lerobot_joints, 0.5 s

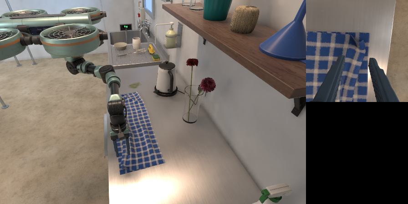R joints 44 97 97 48 80 76 -1, 280 -583 80, 0 -23 -97, -100 0 0, 41. Torso joints 562. Camera 310 -1120 784, 17 77 -61, 98 -22 -1
{"j1.pos": 43.6, "j2.pos": 97.0, "j3.pos": 97.2, "j4.pos": 47.8, "j5.pos": 80.2, "j6.pos": 76.2, "j7.pos": -0.7, "grip.pos": 51, "t1.pos": 561.6}

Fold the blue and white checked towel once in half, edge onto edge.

{"j1.pos": 46.3, "j2.pos": 94.9, "j3.pos": 97.7, "j4.pos": 43.0, "j5.pos": 80.9, "j6.pos": 74.6, "j7.pos": 1.3, "grip.pos": 51, "t1.pos": 561.6}
